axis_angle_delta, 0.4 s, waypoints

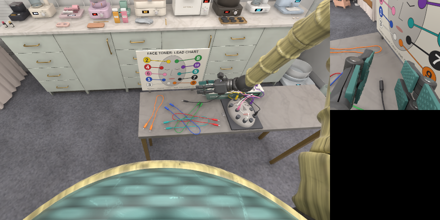R 774 -211 157, 33 84 -44, 86 -46 -22, 44. Base. Camera 124 -1 807, 60 0 -80, 0 -100 0

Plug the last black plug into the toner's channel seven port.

position: 0.9 4.3 -9.9; rotation: 0.13 -0.80 0.58 18.3
base: 0.0 0.0 0.0
